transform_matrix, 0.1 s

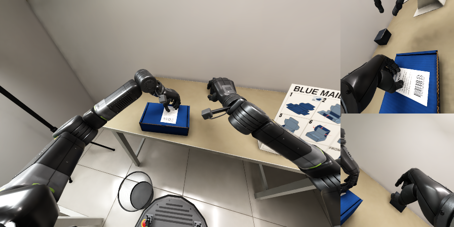R 551 -114 1007, 68 15 -72, 70 15 69, 13, tips 15 27 124, 16 66 125, 6 44 74, -10 40 66, -21 39 60. L 551 51 887, 2 -2 -100, -60 80 -2, 26, tips 15 -26 124, 21 -67 125, 4 -67 125, -12 -68 122, -28 -70 110. Base. Head 6 41. Camera 127 9 1313, 67 8 -74, 11 -99 -1
right matrix: -0.213 0.703 0.679 0.551 0.977 0.152 0.148 -0.114 0.001 0.695 -0.719 1.007; gripper: 0.013; thumb: 0.015 0.027 0.124; index: 0.016 0.066 0.125; middle: 0.006 0.044 0.074; ring: -0.010 0.040 0.066; little: -0.021 0.039 0.060
left matrix: -0.803 -0.596 0.016 0.551 -0.596 0.803 -0.018 0.051 -0.003 -0.024 -1.000 0.887; gripper: 0.026; thumb: 0.015 -0.026 0.124; index: 0.021 -0.067 0.125; middle: 0.004 -0.067 0.125; ring: -0.012 -0.068 0.122; little: -0.028 -0.070 0.110
base: 0.000 0.000 0.000
head: 0.111 0.723

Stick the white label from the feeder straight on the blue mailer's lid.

right matrix: -0.212 0.704 0.678 0.552 0.977 0.152 0.148 -0.115 0.001 0.694 -0.720 1.007; index: 0.015 0.066 0.125; ring: -0.010 0.040 0.065; little: -0.022 0.039 0.060
left matrix: -0.803 -0.596 0.011 0.551 -0.596 0.803 -0.014 0.052 0.000 -0.018 -1.000 0.883; gripper: 0.027; middle: 0.004 -0.068 0.125; little: -0.028 -0.070 0.109
